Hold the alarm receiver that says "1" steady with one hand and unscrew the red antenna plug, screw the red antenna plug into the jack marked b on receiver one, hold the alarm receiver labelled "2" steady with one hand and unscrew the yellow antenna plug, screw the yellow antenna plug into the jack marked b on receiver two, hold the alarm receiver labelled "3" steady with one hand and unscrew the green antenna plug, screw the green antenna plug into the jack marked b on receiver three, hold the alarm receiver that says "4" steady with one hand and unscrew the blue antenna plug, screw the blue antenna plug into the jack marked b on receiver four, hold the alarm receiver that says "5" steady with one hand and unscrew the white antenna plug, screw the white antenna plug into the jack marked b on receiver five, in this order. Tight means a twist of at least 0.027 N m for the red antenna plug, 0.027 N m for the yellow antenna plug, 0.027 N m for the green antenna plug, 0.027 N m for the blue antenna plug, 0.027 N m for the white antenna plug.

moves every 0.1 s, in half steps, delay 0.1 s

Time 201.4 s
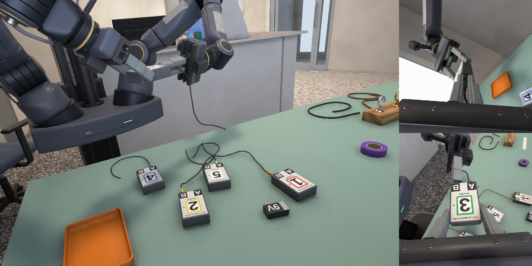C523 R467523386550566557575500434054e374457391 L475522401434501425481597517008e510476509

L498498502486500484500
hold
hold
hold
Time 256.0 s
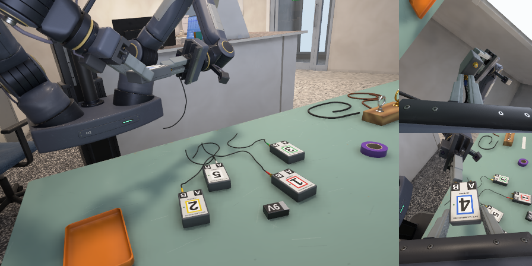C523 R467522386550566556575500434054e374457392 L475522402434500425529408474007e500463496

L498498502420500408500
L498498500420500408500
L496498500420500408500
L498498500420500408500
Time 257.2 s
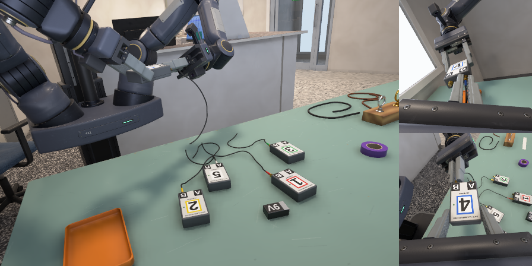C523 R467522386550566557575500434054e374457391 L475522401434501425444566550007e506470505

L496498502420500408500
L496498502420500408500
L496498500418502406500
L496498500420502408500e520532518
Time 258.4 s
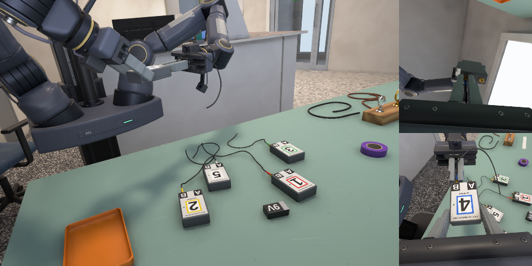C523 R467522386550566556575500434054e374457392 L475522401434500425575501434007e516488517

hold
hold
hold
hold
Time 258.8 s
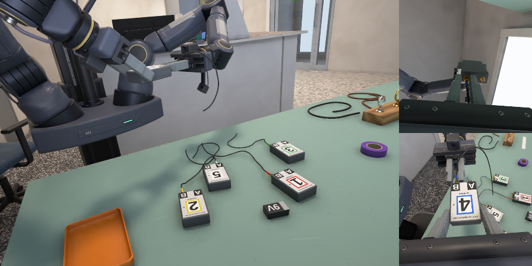C523 R467522386550566556575500434054e374457392 L475522402434500425575500434014e516489517

hold
L498500500506500506500
L498500500534500536500
L498498500562500570500
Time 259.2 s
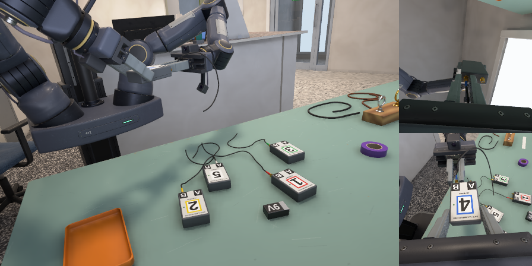C523 R467522386550566556575500434054e374457392 L475522401434500425574515435014e515487516

L496496500576500588500
L498498502580500592500
L498498502582500592500
L498498500582500592500
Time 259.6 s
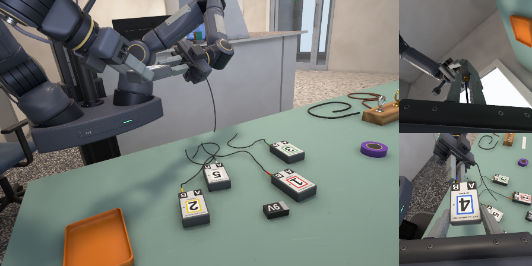C523 R467522386550566556575500434054e374457392 L475522402434500425539585466014e511478511

L498498500580500592500
L498498500580498592500
L498500502580500592500
L496500502580500592500
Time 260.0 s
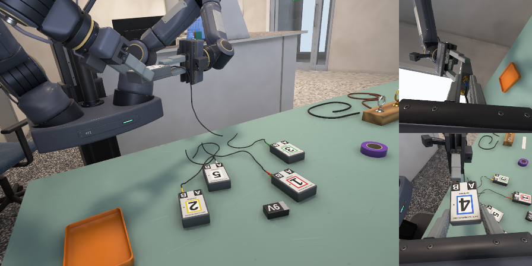C523 R467522386550566556575500434054e374457392 L475522401434500425475594522014e508473507

L498500500582500594500
L498498500580500592500
L498498502580500592500
L498498502582500592500
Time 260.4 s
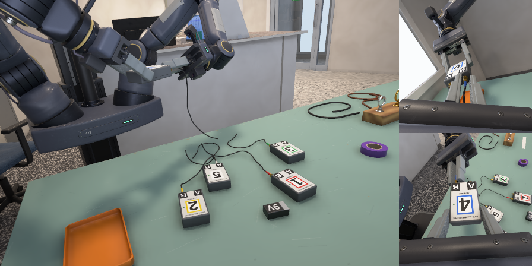C523 R467522386550566556575500434054e374457392 L475522401434500425429532563014e505469503

L496498502582500592500
L498498500580498592500
L498498500580498592500
L498498500580500592500
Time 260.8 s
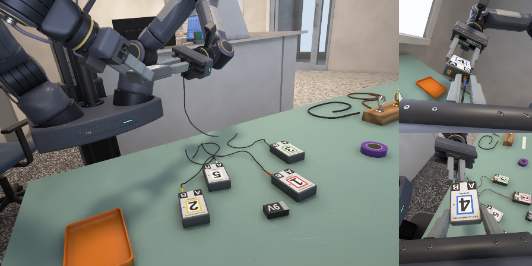C523 R467522386550566556575500434054e374457392 L475522401434500425437446555014e503466500

L498498502580500592500
L498498502582500592500
L498498502580500592500
L498498500578500590500
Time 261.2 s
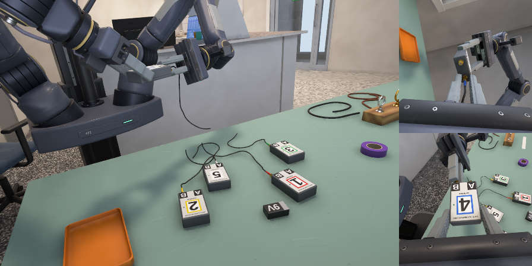C523 R467522386550566556575500434054e374457392 L475522402434500425492401507014e501464497

L498500500572500582500e498498494
L498500500558500566486
L498498502534500538500
L498498502512500514500
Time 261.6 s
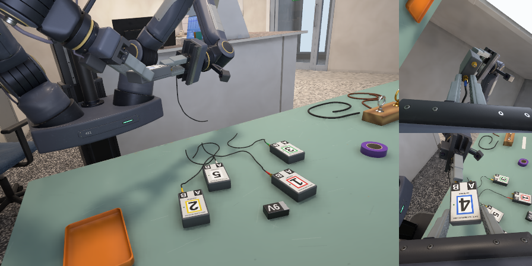C523 R467522386550566556575500434054e374457392 L475522401434500425537413467012e500463496

hold
hold
hold
hold
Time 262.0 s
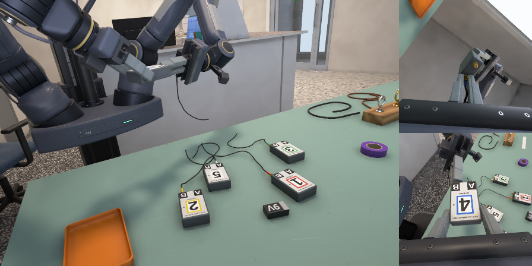C523 R467522386550566556575500434054e374457392 L475522401434500425537413467007e500463496

hold
L498498502468500462500
L498498502434500424500
L498498502420500408500
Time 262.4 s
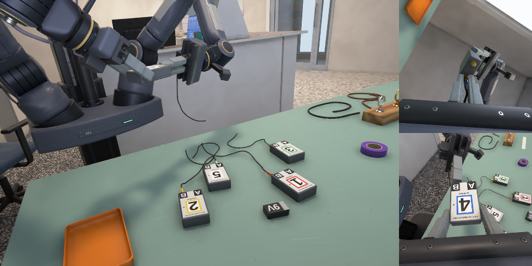C523 R467522386550566556575500434054e374457392 L475522401434500425513401488007e500464497

L498498500420500408500
L498498500418500408500
L498498502418500406500
L498498502420500408500
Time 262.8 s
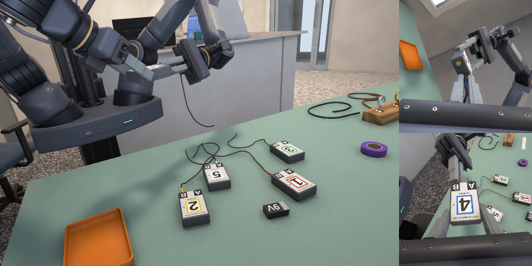C523 R467522386550566556575500434054e374457392 L475522401434501425450425543007e502465499

L498498502418500408500e516516514
L498498500418502408500
L498498502418502408500
L496498502420500408500
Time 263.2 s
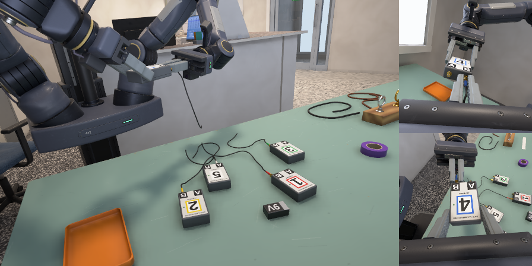C523 R467522386550566557575500434054e374457391 L475522401434500425425504566007e505468502

L496498502418500406500
L496498502420502408500
L498498500420502408500
L496498502418502408500
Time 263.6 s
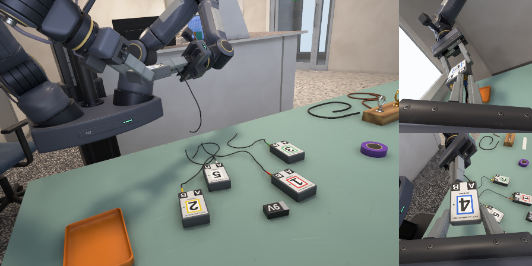C523 R467522386550566557575500434054e374457391 L475522401434501425456580540007e507471505

L496498502418500406500e518528520
L496498502418500406500
L498498502420502408500
L498498502418502408500
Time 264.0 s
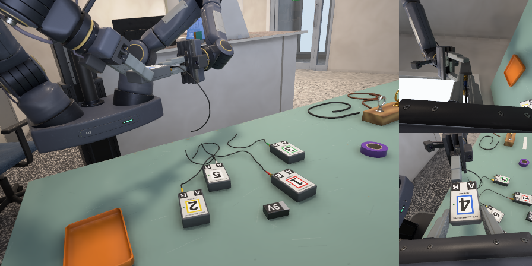C523 R467522386549566557575500434054e374457391 L475522401434501425520597483007e510476509

L496498502418502408500
L496498502420500408500
L496498502420500408500
L498498502428500418500
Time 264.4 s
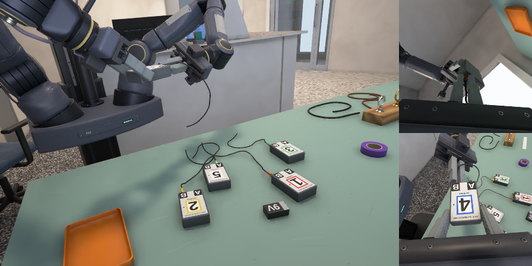C523 R467522386549566557575500434054e374457391 L475522401434500425569540440007e514483514

L498498500442500436510
L498500500466500462507
hold
L496498502
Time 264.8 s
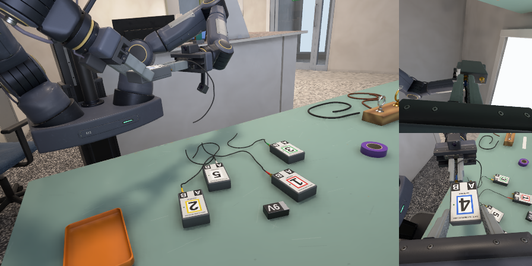C523 R467522386550566556575500434054e374457391 L475522401434500425575500434011e516488516

hold
hold
hold
hold
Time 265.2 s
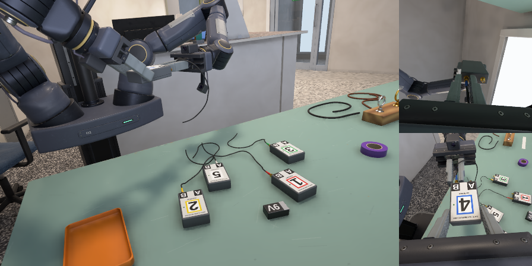C523 R467522386550566556575500434054e374457392 L475522401434500425575500434014e516488516

L498498500506500506500
L498498500532500536500
L498500500562500570500
L498500502578500588500
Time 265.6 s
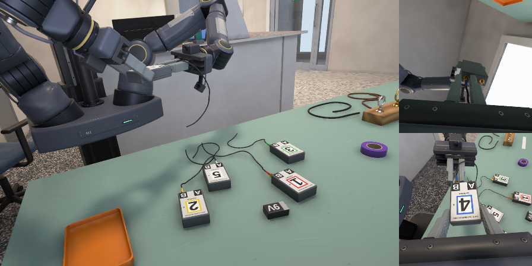C523 R467522386550566556575500434054e374457392 L475522401434500425570535438014e514484514

L498498502578500590500
L498498500580500592500
L498498500582500594500
L498498500582500592500
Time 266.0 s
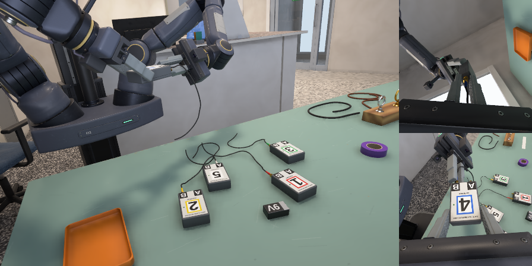C523 R467522386550566556575500434054e374457392 L475522401434500425525595479014e510476509

L496498502582500594500
L498498502580500594500
L498498502580500592500
L498500500580500592500
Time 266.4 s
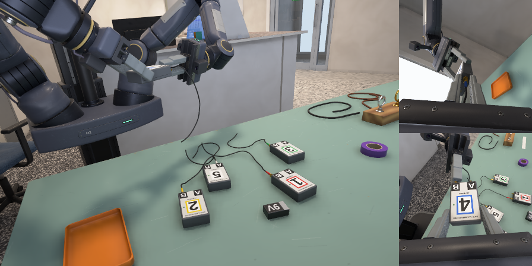C523 R467522386550566556575500434054e374457392 L475522401434500425459584536014e507471505

L498500500580498592500
L498498500582500592500
L496498502580500590500
L498498502580500592500
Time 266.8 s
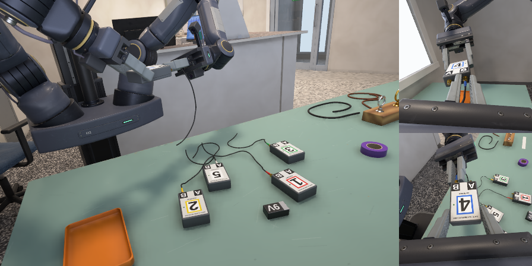C523 R467522386550566556575500434054e374457392 L475522401434501425426511566014e504468502

L498498502580500592500
L498498500580500592500
L498498500580498590500
L498500502580500592500
